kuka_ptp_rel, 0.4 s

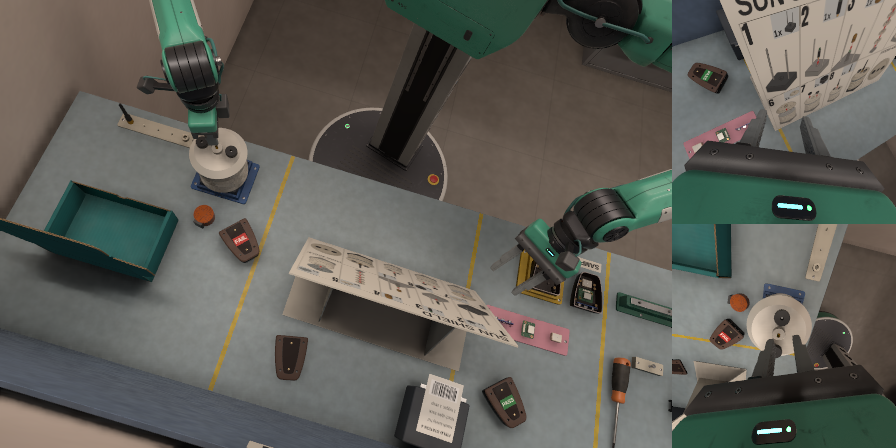R joints 55 49 -56 109 -109 102 104, 544 -262 197, -1 1 -100, -79 -62 0, 26. L joints 16 95 -40 131 -123 38 36, 465 399 202, 54 -19 -82, -32 -95 1, 50. Torso joints 776. Base. Camera 849 134 1030, -32 -9 -94, -54 84 11

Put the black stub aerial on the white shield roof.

R: PTP_REL {A1 -1.73, A2 9.16, A3 2.49, A4 -4.02, A5 2.68, A6 -3.95, A7 -14.77}
L: PTP_REL {A1 -0.02, A2 -0.01, A3 -0.01, A4 -0.09, A5 0.08, A6 -0.06, A7 -0.10}
